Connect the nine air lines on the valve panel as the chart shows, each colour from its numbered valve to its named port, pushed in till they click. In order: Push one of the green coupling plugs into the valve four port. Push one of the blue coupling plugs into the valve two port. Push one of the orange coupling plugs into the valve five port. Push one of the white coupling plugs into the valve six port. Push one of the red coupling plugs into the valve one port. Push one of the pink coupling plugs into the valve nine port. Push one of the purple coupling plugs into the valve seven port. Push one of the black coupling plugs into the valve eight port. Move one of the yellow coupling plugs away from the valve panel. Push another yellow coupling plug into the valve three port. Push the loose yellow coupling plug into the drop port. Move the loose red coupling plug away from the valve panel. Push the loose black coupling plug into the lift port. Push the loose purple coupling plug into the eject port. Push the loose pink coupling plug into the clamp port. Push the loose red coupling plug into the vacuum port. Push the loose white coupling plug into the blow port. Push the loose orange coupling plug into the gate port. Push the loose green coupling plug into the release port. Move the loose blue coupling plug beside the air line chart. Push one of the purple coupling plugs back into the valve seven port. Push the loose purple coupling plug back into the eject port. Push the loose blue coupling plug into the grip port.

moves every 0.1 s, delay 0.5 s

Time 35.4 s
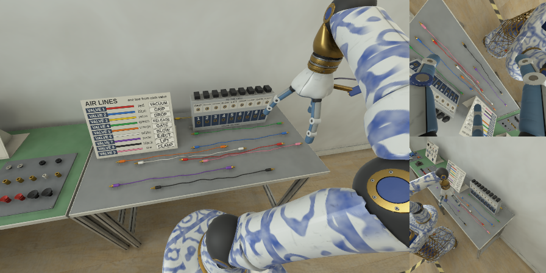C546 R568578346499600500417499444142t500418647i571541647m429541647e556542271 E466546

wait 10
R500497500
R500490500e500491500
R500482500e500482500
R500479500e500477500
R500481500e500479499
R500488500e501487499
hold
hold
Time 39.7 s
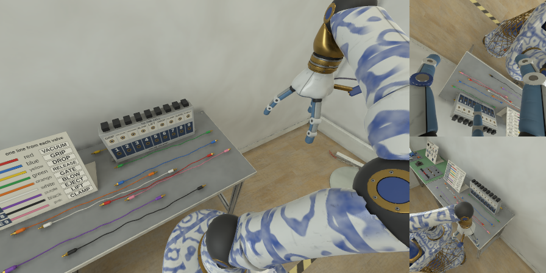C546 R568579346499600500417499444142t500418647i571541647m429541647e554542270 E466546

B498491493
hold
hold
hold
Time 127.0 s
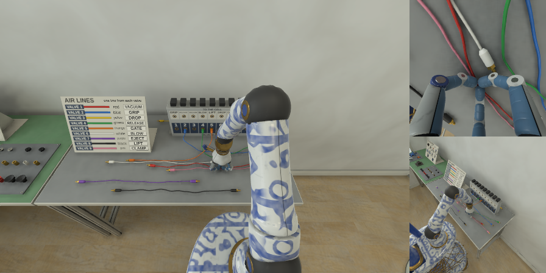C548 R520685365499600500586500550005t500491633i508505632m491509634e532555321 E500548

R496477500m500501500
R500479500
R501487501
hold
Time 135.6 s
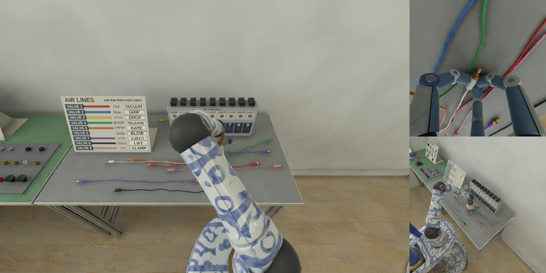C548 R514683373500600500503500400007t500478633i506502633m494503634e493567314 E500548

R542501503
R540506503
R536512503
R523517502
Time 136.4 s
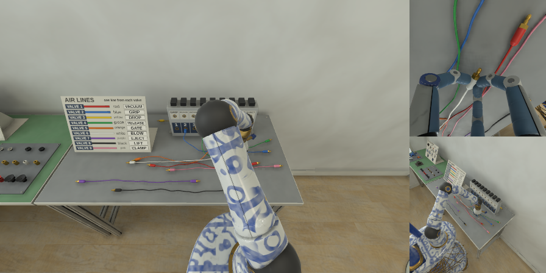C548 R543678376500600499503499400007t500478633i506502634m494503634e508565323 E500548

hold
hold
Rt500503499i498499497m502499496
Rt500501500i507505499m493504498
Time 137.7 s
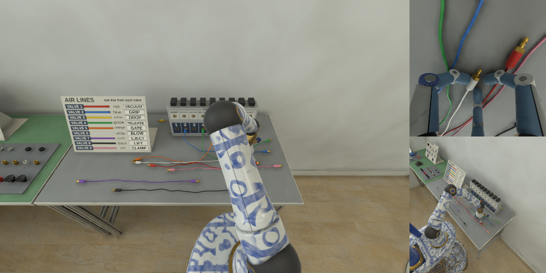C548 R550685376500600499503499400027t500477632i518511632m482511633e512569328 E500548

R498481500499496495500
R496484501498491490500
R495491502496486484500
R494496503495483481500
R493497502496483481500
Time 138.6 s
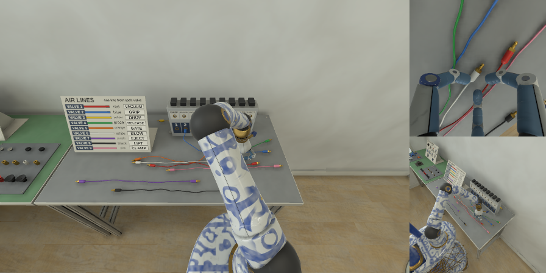C548 R548678377517598497518494402030t500478632i520511632m480511633e504568323 E500548

R496498501498491489500
hold
hold
hold
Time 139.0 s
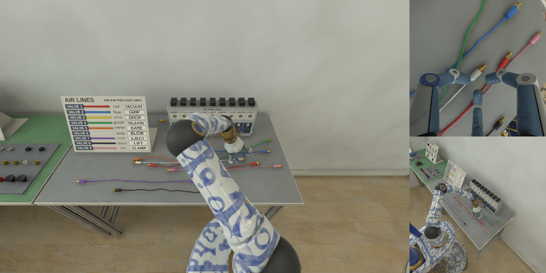C548 R547677377543590499538481410030t500478632i520511632m480511633e489576318 E500548

R506507498t500501500i499499500m502499499
R512514497499501500500t500502499i497498499m503498498
R511518497t500501500i499499500m501499500
R505516499t500502500i498499499m503499499
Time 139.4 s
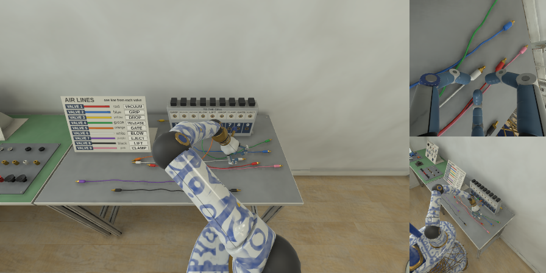C548 R546676378554584502545473415030t500478632i520511632m480511633e481582314 E500548

R501509499t500500501i500500501m500501501
hold
Rm499500501
Rt500499501m499500501
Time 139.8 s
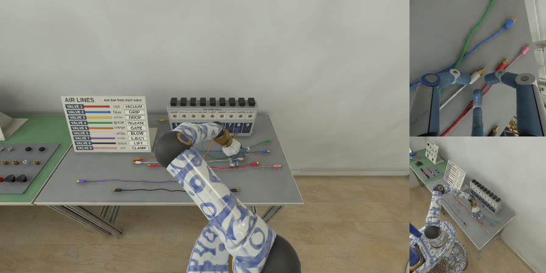C548 R549680377554584501544472414026t500479632i518510632m482510632e482583315 E500548

Rt500502501i497499500m502499501
R501502501t500505500i495498500m504497500
R501501502i495497500m504497500
Rt500505500i495497500m505497500
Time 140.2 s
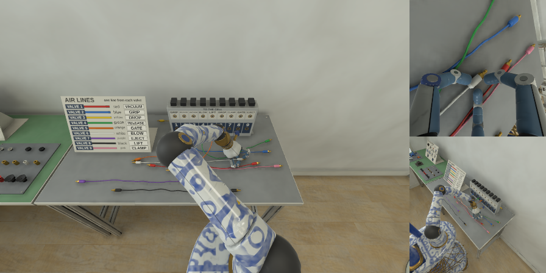C548 R549683377554584501544473414025t500479632i518510633m483510632e482585317 E500548

Rt500504500i496497500m504497500
R501501500t500501500
Rt500502498i497498497m504497497
Rt500505497i494497496m507496495
Ri494497496
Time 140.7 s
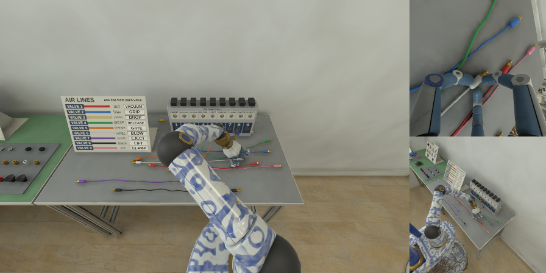C548 R549683378554584501544473414017t500483633i514508633m486508633e483585317 E500548

Ri497498498m505496496
Rt500504498i499499500m505496497
R501499500
R503496500
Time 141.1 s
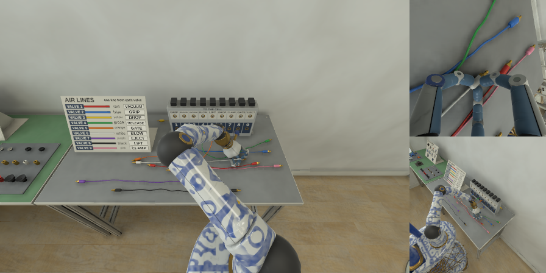C548 R549683378554584501544473414012t500484633i510506632m488508633e482585317 E500548

R506493501501500500500m504495497
R511494501
R516497501
R518501502
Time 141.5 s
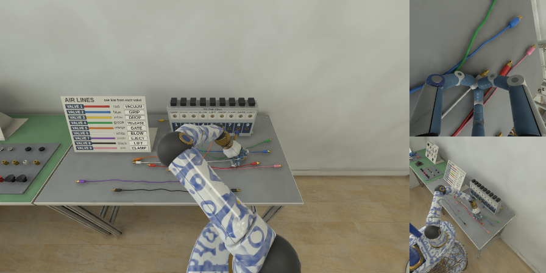C548 R549683378554584501544473414009t500485633i507504629m489508633e482586317 E500548

R515504501
R508503500
R503501500
hold
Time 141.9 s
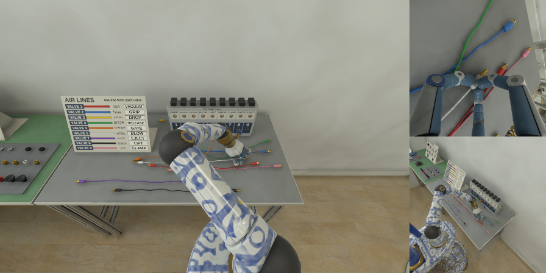C548 R553681378554584502544473414008t500485633i507504630m490509633e484584318 E500548

hold
Rt500503498i499500500m503496498
Rt500501499m501499499
Rt500499500i501500500m499500500
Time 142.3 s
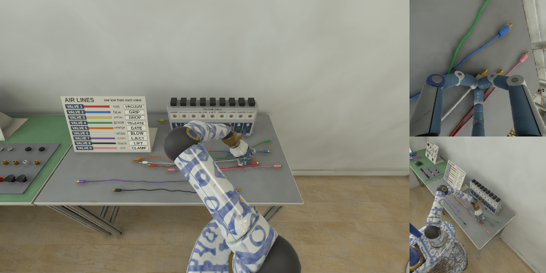C548 R558682378554584502544473414008t500485633i507504630m490508633e486584320 E500548

Rt500498500i502501500m499501500
Rt500498500i503501500m498501500
Rt500497500i503502500m497502500
Rt500496500i507504501m494502500
Ri507504502
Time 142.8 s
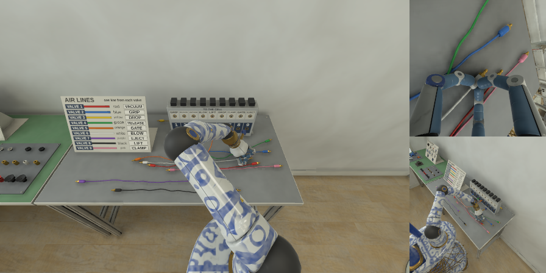C548 R558682379554584502544473414008t500485633i507504630m490508633e486584321 E500548

Rt500499499m496500499
Ri503502501
R500502501499496500500i502501501
R501504503499493500500i501501501
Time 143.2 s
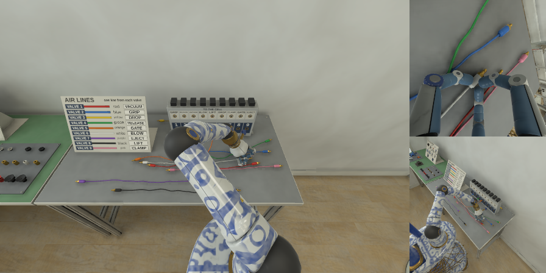C548 R558682379554584502544473414014t500482633i510505630m487510633e486584321 E500548

hold
hold
R500502501
Rt500499501m501500500
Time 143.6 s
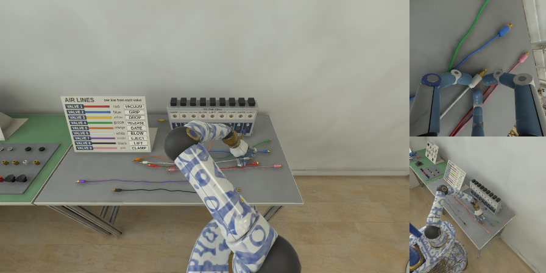C548 R558682379554584502544473415023t500480633i516509632m483510632e486584321 E500548

hold
R500501500t500502501i498499500m502498500
R500501498t500504500i496498500m504497500
R501502497t500504500i496498500
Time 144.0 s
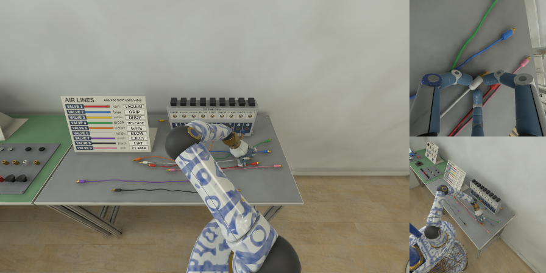C548 R558683379554584504549473417023t500481632i517510633m482510632e487583321 E500548

R501502497t500504500i496498500m504498500
R501501498t500499500i496498500m504498500
Rt500501499i496498498m503498498
R501502499t500503498i494497497m504497497
Rt500504498
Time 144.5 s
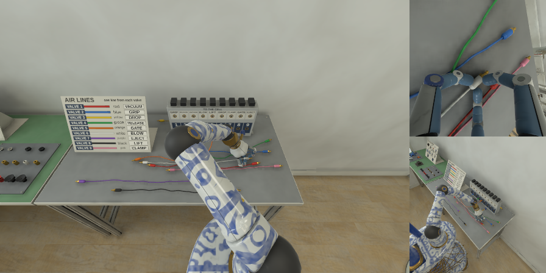C548 R558683379554584504549473417017t500484632i515508633m485508632e487583321 E500548

Rm504498498
Rt500505498i496498498m504497497
Rt500505497i495498497m505497496
R500500499t500506497i495497498m506496496
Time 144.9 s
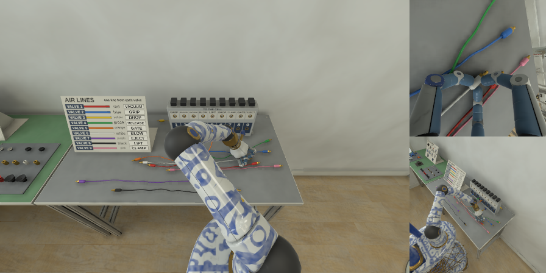C548 R558683379554584504549473417013t500484632i513507632m488507632e487583320 E500548

R495490498i495497498
R488478499500498500500t500507496i495497498m507494495
R480469500500491501500m507493494
R476468502501483503500t500508495i496498498
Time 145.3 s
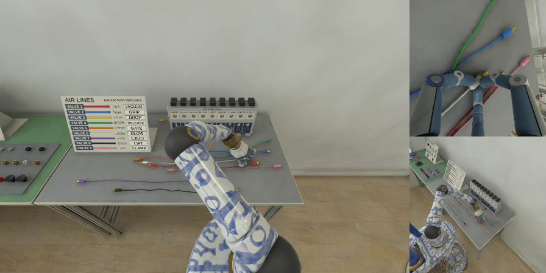C548 R558683379554584504549473417011t500485633i510506630m489507632e487583321 E500548

R479475503501477503500
R483483504501475503500i496498498m508493493
R485488504502474502500t500509494m509492492
R485489504503474501500i496498498m509491492
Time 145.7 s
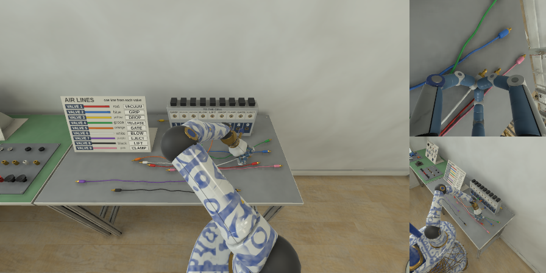C548 R555677378554584506551473419008t500485633i507504628m490508632e486581318 E500548

R485489504505474501500i498499500
R486491504505475500500t500508494i500500501m506491493
R486494504506475499500t500507495i501501503m505491494
R486496504507475498500i502502504m504491495
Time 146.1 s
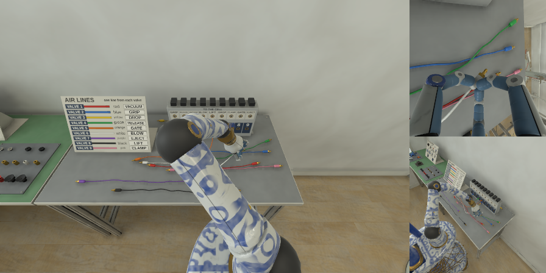C548 R546668380545586524576477439006t500486633i505503627m490509632e488566308 E500548

R486497504508475498500i503502504
R486499504508475497500t500506495i503502504m503491495
R486500504508476495500
R486502505509476494500i503502504
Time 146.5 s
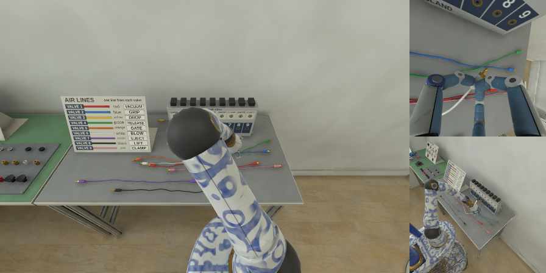C548 R540664382533584544593479470004t500486633i503502625m492509632e496555302 E500548

R486504509510476494500m503492495
R486507515509478494500e496515519
R489513528507484495500t500507495i500500501m504492494
R493518538504490497500
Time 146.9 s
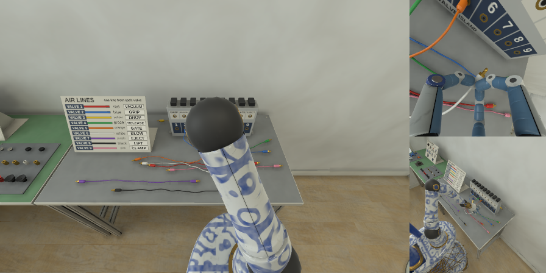C548 R533663385518576562597476502005t500486633i504502627m491509632e505549302 E500548

R498514538502495499500i498499500m506491494
R501507529t500508495i498499499
R501502515
R501500506m506491493
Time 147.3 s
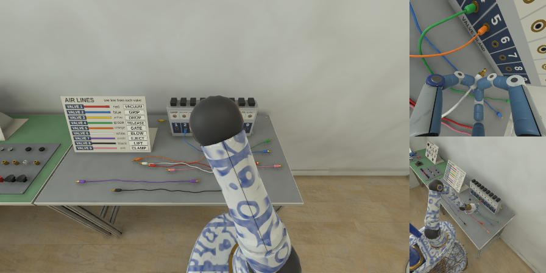C548 R527665390503567575589464528007t500485633i506504629m490508632e506551307 E500548

R501500501t500506496i501500501m503493496
Rt500505496
R500500501500501500500i502501502
R499499507498505500500
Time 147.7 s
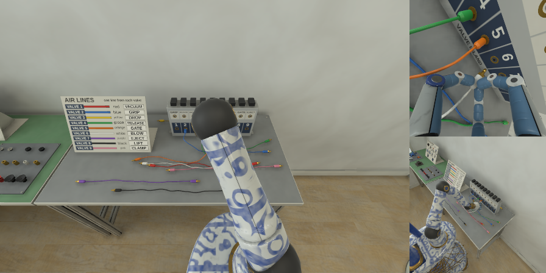C548 R526670404499565576586462533007t500485633i506504629m490508632e506560317 E500548

R498498512495509500500t500506496i500500501
R498498515495509501500i499499499m504493495
R499498515496507501500t500508495i495498497m507493494
R500499513498504500500t500507496i496498498m507494495
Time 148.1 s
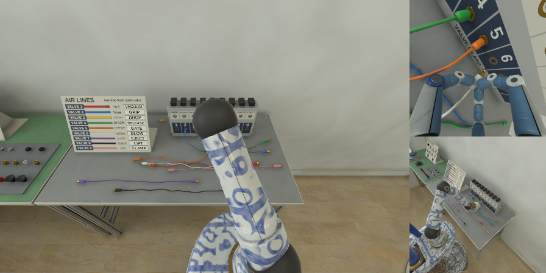C548 R526670405499565576586462533007t500485633i506503629m490508632e506561318 E500548

R500499511i497499499m506494495
R500498508504501500500
R500497505508500500500t500507496i499499500m505494495
R499496505507500500500
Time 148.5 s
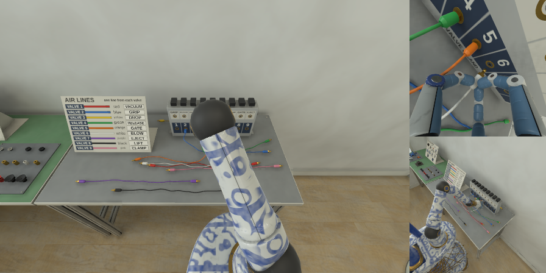C548 R525669410506569572590465526008t500485633i507504630m490508632e505561318 E500548

R500497506
R501499506i499499500m506494495
hold
hold
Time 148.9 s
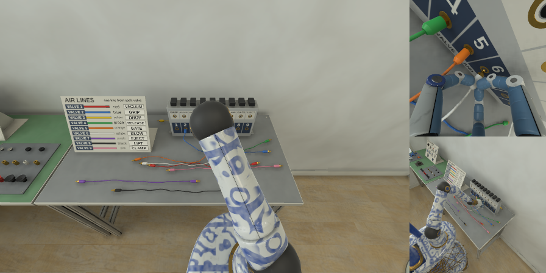C548 R525669413508567573591464523007t500485633i505503628m490509633e505563319 E500548

hold
R500500502505500500500t500508496i499499500m507493495e488509499
R500501502510500500500t500512492i494497496m512490490
R499501501511500500500t500514490i491495493m515488487
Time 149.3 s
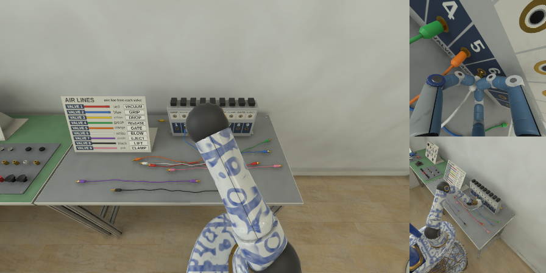C548 R525668415508564576591463521006t500485633i505503628m490509633e502564319 E500548

R500500501509500500500t500514490
R501499502t500515490
Rm516488486
R501499504
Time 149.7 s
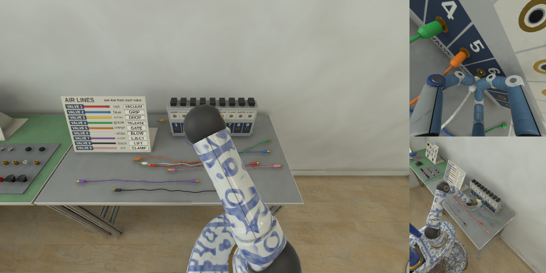C548 R525668415508561579590462520006t500486634i505503628m490509633e501565319 E500548

R500499506
R500499507
R500498507
Rt500515489i494497498
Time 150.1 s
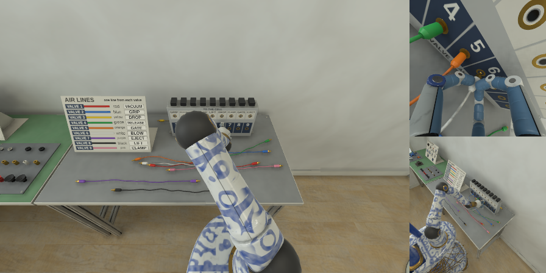C548 R525668415508553584591461517005t500486634i503502627m490509633e496570319 E500548

R502500503501501500500t500513491m509488491
Ri496500502
Rt500514491
Rt500511492i499502504m507491493
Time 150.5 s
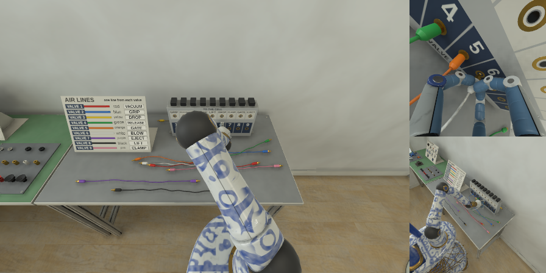C548 R525668416508553584590461517000t500488633i500498623m496509630e496570319 E500548

R502501502501501500500t500509495i501504507m504492496
R502502501505501500500t500506496i504505508m500494498
R501502501509500499500t500506497i505505509m500495499
R501503501510500499500i504505508
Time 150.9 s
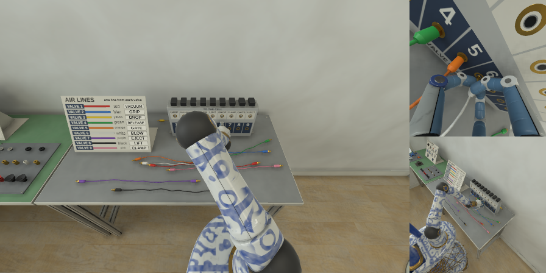C548 R525667417508553585591461516000t500489633i498496621m498507630e496570320 E500548

R501502501508501500500t500507495m501494497
R502502501505501500500t500508495i503504506m503493496
R502502502t500509494i502503505m504492495
hold
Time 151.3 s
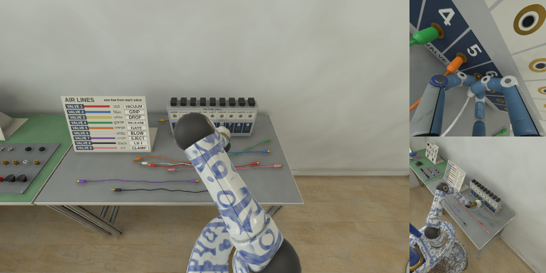C548 R525667417508549587591460514000t500489634i498497623m497507632e495572320 E500548

R502502504t500510493i501502504m505491494
Ri500502504
R502502505t500511492m506491493
Ri499502504m507490493
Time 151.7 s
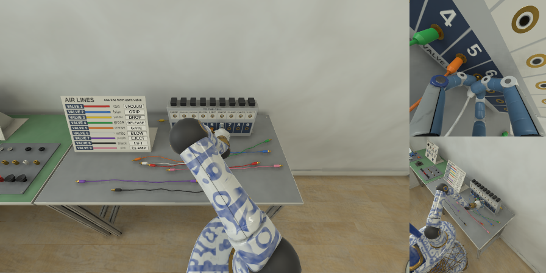C548 R525667417507541591591459511000t500489635i498497623m497508632e491576320 E500548

Rt500512491i499501503m507490492
Ri498501502m508490491
Rt500513491m509489491
Rm510491491
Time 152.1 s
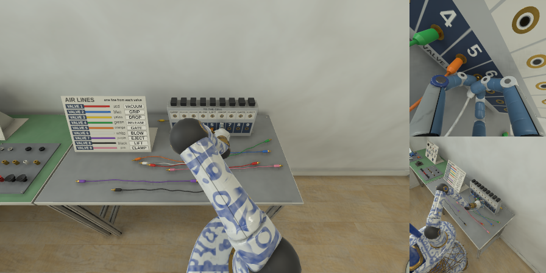C548 R525667417507541591591459511000t500489635i498497623m497508632e491577321 E500548

R502501502t500508493i503504505m504494494
R502500501t500498496i512509508m494500498
R501499500t500491498i519513510m486502501
R500499500t500491498m486502501
Rt500492499m491502501
R498501499501500499500t500493500m495501500
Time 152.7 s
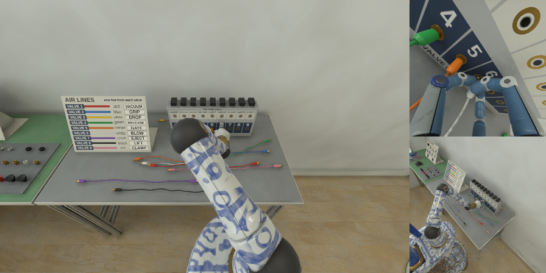C548 R524667418507541591591459511000t500490635i498497623m498507632e492577321 E500548

R499503493504498498500t500494501m498500500
R499505488507496497500e487517500
R499506484509495497500t500495502
R500506484510495497500
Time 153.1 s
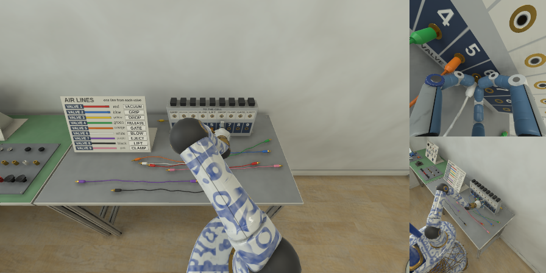C548 R525667417508540591591459510014t500484632i512507631m487509632e491576320 E500548

R501507484510495497500
R501506485510496497500t500500501
R501503490507497498500t500501501
Rt500502501
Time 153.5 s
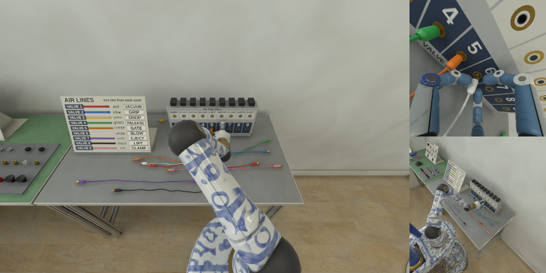C548 R525667415506536593590457511024t500479631i517509633m483510633e489579320 E500548

Rt500502500
R500501500t500502499
Rt500504499i498499500m502499500
R500500500t500506499i496498500m504498500
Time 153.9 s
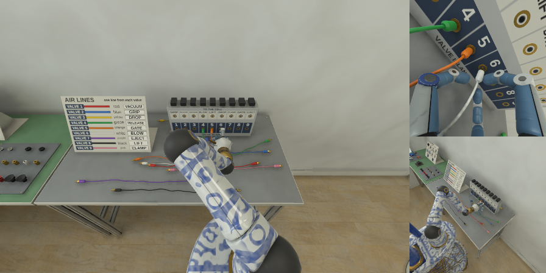C548 R525669409501523597587452510026t500476633i517510633m483510633e485588321 E500548

Ri496498500m504498500
Rt500504500i496497500m504498500
Rt500504500i496497500m504498500
Rt500504500i496497500m504497500
